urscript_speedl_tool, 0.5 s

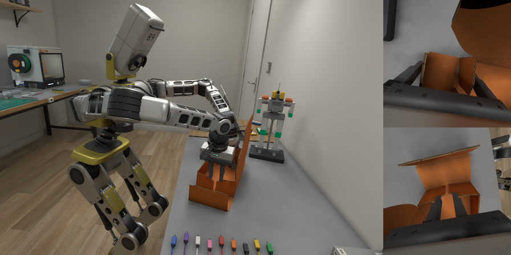R 113 413 681, 6 99 13, -94 1 35, 27. L 236 467 903, 28 94 -21, -39 -9 -92, 110. Base. Camera 488, 2 33 95, 100 -6 0

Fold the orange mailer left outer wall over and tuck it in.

speedl(in_tool([0.000, 0.000, 0.000, 0.00, 0.00, 0.00]), a=5) # right
rq_move(186) # right
speedl(in_tool([0.023, 0.023, -0.060, 0.00, 0.01, 0.00]), a=5) # left
rq_move(1) # left
set_base([0.000, 0.000, 0.000])
